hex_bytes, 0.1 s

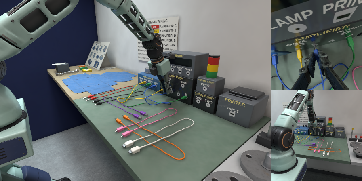R 159 297 804, 32 91 25, 59 1 -81, 12. Base. Camera 355, -1 35 94, 100 3 0

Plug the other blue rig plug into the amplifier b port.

81B7FF80C800800800FFD800800800
